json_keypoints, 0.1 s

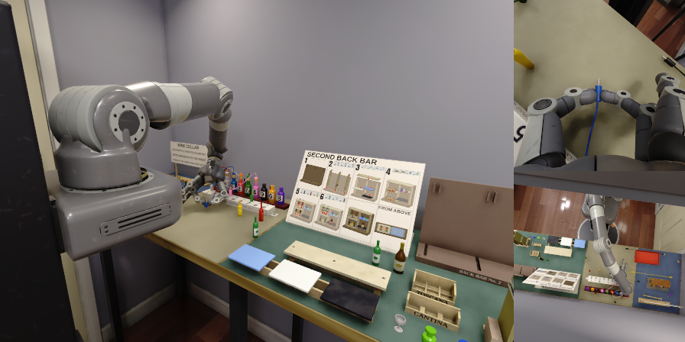R 488 288 894, -57 -39 -72, -69 71 15, 4, tips 0 -16 159, 30 103 173, 0 11 161, -30 105 172. Base. Camera -106 -501 1275, 73 64 -25, 66 -75 1
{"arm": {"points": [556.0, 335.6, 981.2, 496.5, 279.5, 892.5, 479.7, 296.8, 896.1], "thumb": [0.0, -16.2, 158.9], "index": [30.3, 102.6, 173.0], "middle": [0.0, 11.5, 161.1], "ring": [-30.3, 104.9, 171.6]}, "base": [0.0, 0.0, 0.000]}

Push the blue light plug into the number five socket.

{"arm": {"points": [556.4, 323.9, 1008.2, 505.8, 275.7, 910.1, 491.6, 289.6, 912.6], "thumb": [0.0, -2.3, 150.5], "index": [30.3, 99.6, 174.6], "middle": [0.0, -10.5, 146.1], "ring": [-30.3, 99.4, 174.0]}}
